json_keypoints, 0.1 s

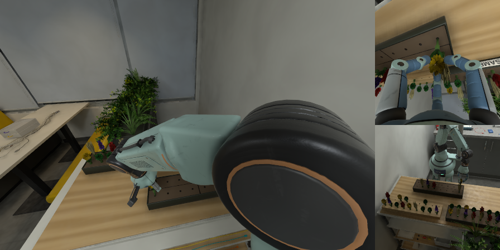R 403 281 161, 28 -12 -95, 76 64 14, 33, tips 0 -25 146, 21 12 146, -22 12 146. Base. Camera 61 193 660, 82 -16 -54, -19 -98 0
{"arm": {"points": [369.3, 294.9, 274.9, 382.8, 263.9, 156.8, 422.6, 297.4, 164.3], "thumb": [0.0, -24.5, 145.6], "index": [20.6, 12.1, 145.5], "middle": [-21.5, 11.7, 145.6]}, "base": [0.0, 0.0, 0.000]}

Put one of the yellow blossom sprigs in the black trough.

{"arm": {"points": [367.8, 295.3, 269.5, 387.0, 269.2, 152.4, 415.3, 293.1, 157.7], "thumb": [0.0, -20.2, 144.1], "index": [15.0, 9.4, 143.5], "middle": [-15.9, 8.6, 143.6]}, "base": [0.1, 0.1, 0.000]}
